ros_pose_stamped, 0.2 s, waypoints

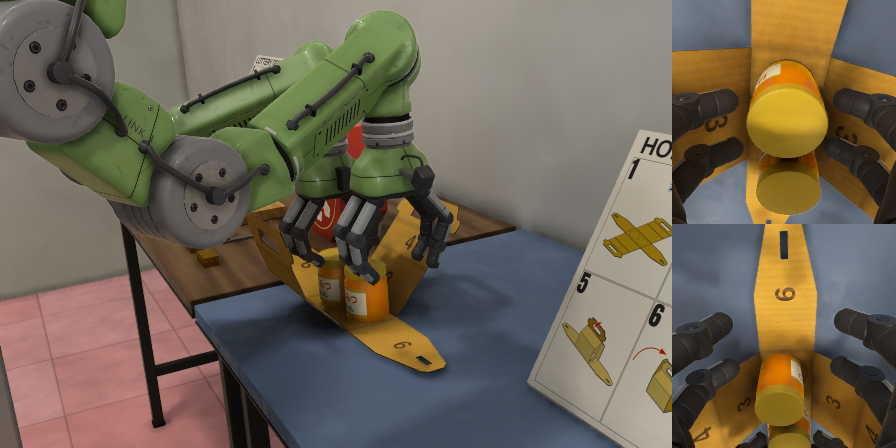R 386 -106 109, 0 0 -100, -100 10 0, 65, tips 18 -41 142, 18 41 143, -18 41 143, -18 -41 143. L 398 65 72, 0 0 -100, 100 0 0, 59, tips 19 39 142, 18 -36 136, -18 -36 136, -18 37 140. Base. Camera -110 -845 439, 47 83 -29, 86 -51 -8
right_pose: {position: {x: 0.3856, y: -0.1060, z: 0.1087}, orientation: {x: -0.671, y: 0.741, z: -0.002, w: 0.000}}
right_gripper: {position: 0.0654}
right_thumb: {thumb_x: 0.0182, thumb_y: -0.0407, thumb_z: 0.1423}
right_index: {index_x: 0.0184, index_y: 0.0408, index_z: 0.1431}
right_middle: {middle_x: -0.0184, middle_y: 0.0415, middle_z: 0.1428}
right_ring: {ring_x: -0.0184, ring_y: -0.0413, ring_z: 0.1428}
left_pose: {position: {x: 0.3976, y: 0.0654, z: 0.0717}, orientation: {x: -0.707, y: -0.707, z: -0.001, w: 0.001}}
left_gripper: {position: 0.0593}
left_thumb: {thumb_x: 0.0187, thumb_y: 0.0391, thumb_z: 0.1420}
left_index: {index_x: 0.0184, index_y: -0.0362, index_z: 0.1363}
left_middle: {middle_x: -0.0184, middle_y: -0.0359, middle_z: 0.1361}
left_ring: {ring_x: -0.0184, ring_y: 0.0372, ring_z: 0.1403}
base: {forward: 0.0000, left: 0.0000, turn_left: 0.000}

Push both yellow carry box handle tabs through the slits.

right_pose: {position: {x: 0.3906, y: -0.0766, z: 0.1031}, orientation: {x: -0.671, y: 0.741, z: -0.002, w: 0.000}}
right_gripper: {position: 0.0660}
right_thumb: {thumb_x: 0.0182, thumb_y: -0.0412, thumb_z: 0.1422}
right_index: {index_x: 0.0184, index_y: 0.0404, index_z: 0.1430}
right_middle: {middle_x: -0.0184, middle_y: 0.0420, middle_z: 0.1430}
right_ring: {ring_x: -0.0184, ring_y: -0.0417, ring_z: 0.1430}
left_pose: {position: {x: 0.4027, y: 0.0884, z: 0.0932}, orientation: {x: -0.713, y: -0.701, z: 0.000, w: 0.002}}
left_gripper: {position: 0.0474}
left_thumb: {thumb_x: 0.0187, thumb_y: 0.0311, thumb_z: 0.1300}
left_index: {index_x: 0.0184, index_y: -0.0318, index_z: 0.1308}
left_middle: {middle_x: -0.0184, middle_y: -0.0318, middle_z: 0.1306}
left_ring: {ring_x: -0.0184, ring_y: 0.0342, ring_z: 0.1333}
base: {forward: 0.0001, left: 0.0000, turn_left: 0.000}
